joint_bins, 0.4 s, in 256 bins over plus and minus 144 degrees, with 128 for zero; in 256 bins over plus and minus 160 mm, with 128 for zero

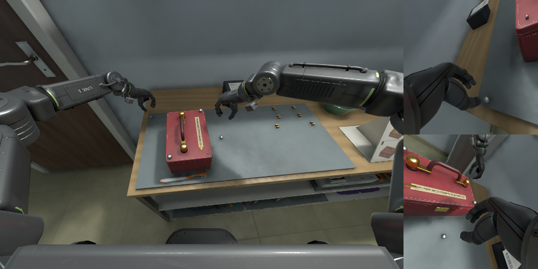R joints 102 45 -106 105 95 -43 1, 524 -89 918, 0 0 -100, 54 84 0, 27, tips 13 19 105, 20 59 105, 5 59 105, -8 34 55, -18 33 50. L joints 92 42 -111 64 -61 39 149, 657 253 839, 0 0 -100, -76 65 0, 27, tips 12 -20 104, 20 -59 106, 5 -59 105, -8 -34 55, -18 -33 50. Torso joints 644. Base. Head 0 52. Camera 130 1 1307, 61 0 -79, 0 -100 0

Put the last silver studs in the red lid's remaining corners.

126 127 127 128 126 130 129 85 128 128 128 128 128 128 128 128 128 128 128 128 128 128 128 128 129 128 129 128 128 129 86 128 128 128 128 128 128 128 128 128 128 128 128 128 128 128 128 128 128 128 128 128
